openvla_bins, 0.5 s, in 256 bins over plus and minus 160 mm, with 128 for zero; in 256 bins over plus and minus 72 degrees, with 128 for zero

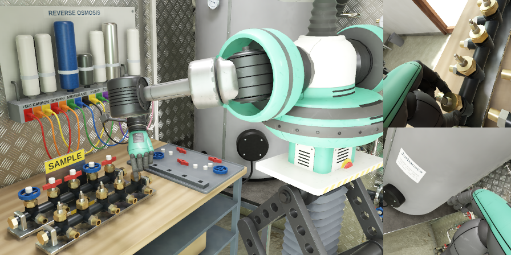R 447 -302 1241, -1 95 31, -13 -31 94, 96, tips 15 -12 123, 21 106 124, 4 106 125, -13 107 122, -28 104 102. L -177 150 1140, 0 95 32, -23 -31 92, 15, tips 17 -25 124, 16 -66 126, 6 -45 62, -10 -43 56, -22 -42 51. Base. Camera 597, 1 -95 -32

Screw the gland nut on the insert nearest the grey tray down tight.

128 128 128 128 128 128 255 128 128 128 128 128 128 128 128 128 128 128 128 128 128 128 128 128 128 128 129 128 59 128 147 132 126 108 133 128 128 128 128 128 128 128 128 128 128 128 128
